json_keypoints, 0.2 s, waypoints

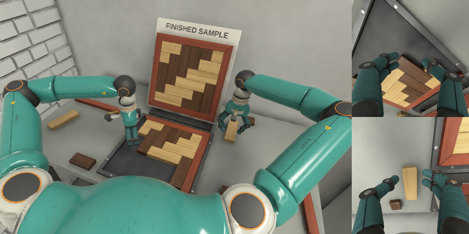R 510 -301 77, 1 -1 -100, 31 95 0, 48, tips 0 -33 145, 12 33 147, -12 32 146. L 428 99 76, -1 0 -100, 95 30 0, 48, tips 0 33 145, 12 -32 147, -12 -32 147. Base. Camera -117 -88 680, 75 3 -66, 6 -100 3
{"right": {"points": [509.2, -300.5, 196.8, 499.2, -333.8, 77.0, 520.5, -268.7, 76.7], "thumb": [0.0, -32.9, 145.2], "index": [11.5, 32.8, 146.7], "middle": [-11.5, 32.5, 146.5]}, "left": {"points": [428.7, 98.1, 196.4, 460.7, 109.1, 76.3, 395.5, 88.3, 76.5], "thumb": [0.0, 33.4, 145.3], "index": [11.5, -32.1, 146.7], "middle": [-11.5, -32.1, 146.6]}, "base": [0.0, 0.0, 0.000]}

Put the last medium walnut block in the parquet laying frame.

{"right": {"points": [510.7, -300.6, 196.9, 500.6, -334.3, 77.1, 522.1, -268.4, 76.8], "thumb": [0.0, -34.5, 145.2], "index": [11.5, 33.0, 146.7], "middle": [-11.5, 33.3, 146.5]}, "left": {"points": [428.3, 100.3, 196.2, 460.2, 111.0, 76.1, 395.0, 90.6, 76.4], "thumb": [0.0, 34.5, 145.3], "index": [11.5, -32.2, 146.5], "middle": [-11.5, -32.1, 146.5]}, "base": [0.1, 0.4, -0.001]}
